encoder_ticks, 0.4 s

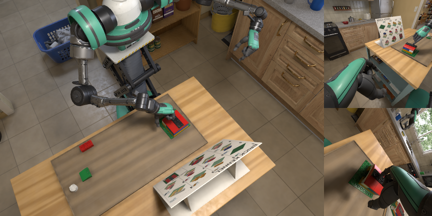R joints 30 36 -27 104 63 -80 -56, 478 -148 985, 27 -11 -96, 10 99 -9, 52, tips 15 0 124, 12 91 124, 6 44 74, -10 41 66, -22 39 60. L joints 36 62 -21 73 110 -82 -23, 473 373 1062, -28 -50 -82, -87 49 0, 38, tips 15 -10 124, 15 -84 125, 6 -43 74, -10 -40 66, -21 -39 59. Torso joints 362. Base. Camera 892 -484 2014, -40 31 -86, 66 75 -4
2390,2455,1741,3235,2762,1136,1409,52,15,0,124,12,91,124,6,44,74,-10,41,66,-22,39,60,2457,2752,1805,2877,3297,1117,1789,38,15,-10,124,15,-84,125,6,-43,74,-10,-40,66,-21,-39,59,362,0,0,2048

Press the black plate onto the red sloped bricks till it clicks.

2438,2448,1722,3229,2748,1081,1439,54,16,1,124,19,96,126,6,44,74,-10,41,65,-21,39,59,2453,2757,1808,2882,3300,1118,1790,39,15,-10,124,15,-84,125,6,-43,74,-10,-40,65,-21,-40,59,362,0,0,2048
